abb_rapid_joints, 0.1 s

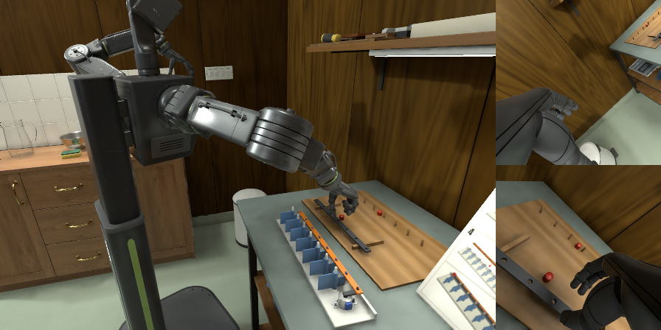R joints 44 90 -74 119 33 -49 78, 425 -420 864, 0 0 -100, 93 -36 0, 29, tips 13 18 105, 20 60 105, 5 60 106, -8 34 55, -18 33 50. L joints 56 128 -25 125 137 -69 -12, 292 359 1231, 0 0 -100, -90 43 0, 81, tips 13 10 103, 18 -89 104, 3 -90 105, -11 -90 102, -24 -88 86. Torso joints 729. Camera -208 -868 1310, 52 77 -36, 82 -58 -4
T_ROB_R: MoveAbsJ [43.9,89.5,-73.6,119.4,33.4,-48.6,77.6], vmax, fine, tool0;
T_ROB_R: g_MoveTo 29.1;
T_ROB_R: Set_thumb [12.9,18.2,104.8];
T_ROB_R: Set_index [20.0,59.9,105.4];
T_ROB_R: Set_middle [4.9,60.0,105.6];
T_ROB_R: Set_ring [-7.9,34.1,55.2];
T_ROB_R: Set_little [-18.2,32.7,49.9];
T_ROB_L: MoveAbsJ [55.6,128.5,-24.8,124.8,136.8,-68.9,-11.7], vmax, fine, tool0;
T_ROB_L: g_MoveTo 80.6;
T_ROB_L: Set_thumb [12.7,10.4,103.3];
T_ROB_L: Set_index [17.7,-89.1,104.2];
T_ROB_L: Set_middle [3.3,-89.6,105.2];
T_ROB_L: Set_ring [-10.5,-90.1,102.1];
T_ROB_L: Set_little [-23.7,-87.9,85.7];
Set_torso [729.4];

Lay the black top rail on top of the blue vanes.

T_ROB_R: MoveAbsJ [42.3,87.8,-74.8,117.3,30.1,-47.1,79.9], vmax, fine, tool0;
T_ROB_R: g_MoveTo 29.0;
T_ROB_R: Set_thumb [13.1,18.1,104.7];
T_ROB_R: Set_index [20.0,59.8,105.4];
T_ROB_R: Set_middle [4.8,60.0,105.6];
T_ROB_R: Set_ring [-7.9,34.1,55.3];
T_ROB_R: Set_little [-18.1,32.7,49.9];
